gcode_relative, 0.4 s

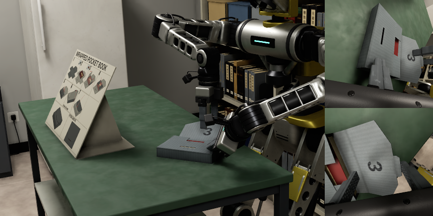R 370 31 57, 4 2 -100, -85 -52 -4, 84. L 486 196 46, 2 -81 -58, -71 -42 57, 0. Base. Camera 1334 1326 572, -50 -82 -28, -84 53 -5

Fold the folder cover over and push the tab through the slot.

T1 G91 G1 X7.0 Y5.1 Z13.9 A0.0 B0.0 C0.0 S83.7
